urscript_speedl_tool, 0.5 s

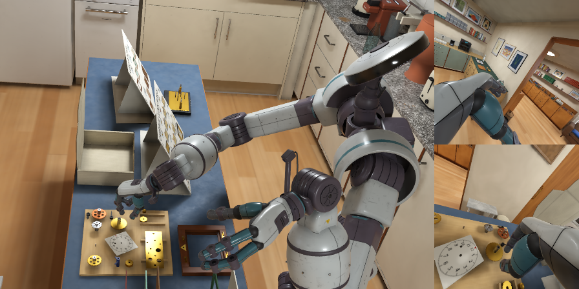R -118 1335 1384, -5 100 2, -92 -6 38, 8, tips 21 38 153, 24 78 155, 9 54 93. L 107 787 777, -90 44 3, 9 11 99, 119, tips 21 14 152, 30 -130 154, 6 -130 154. Base. Camera 1396, 9 58 81, 99 -15 0

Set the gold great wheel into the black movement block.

speedl(in_tool([0.029, 0.020, -0.019, 0.00, -0.02, 0.00]), a=5) # right
rq_move(237) # right
set_thumb([0.000, 0.000, 0.000]) # right
set_index([0.000, 0.000, 0.000]) # right
set_middle([0.000, 0.000, 0.000]) # right
speedl(in_tool([0.000, 0.000, 0.000, 0.00, 0.00, 0.00]), a=5) # left
rq_move(0) # left
set_thumb([0.000, 0.000, 0.000]) # left
set_index([0.000, 0.000, 0.000]) # left
set_middle([0.000, 0.000, 0.000]) # left
set_base([0.000, 0.000, 0.000])
